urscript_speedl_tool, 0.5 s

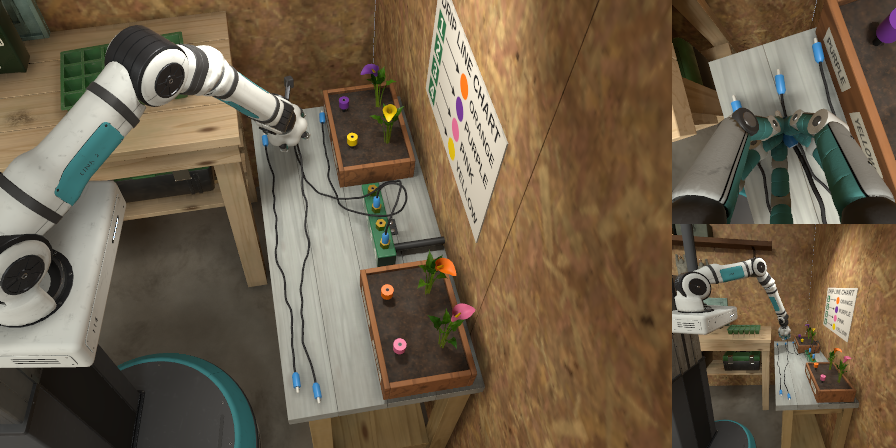R -137 1245 1076, 5 84 54, 47 46 -76, 11, tips 0 -10 144, 9 -3 143, 13 7 145, -13 9 146, -9 -3 143. Base. Camera 1342, -2 84 54, 100 2 0

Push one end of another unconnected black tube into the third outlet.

speedl(in_tool([0.033, 0.150, -0.127, -0.51, 0.12, -0.80]), a=5)
rq_move(255)
set_thumb([0.000, 0.000, 0.000])
set_index([0.000, 0.000, 0.000])
set_middle([0.000, 0.000, 0.000])
set_ring([0.000, 0.000, 0.000])
set_little([0.000, 0.000, 0.000])
set_base([0.000, 0.000, 0.000])
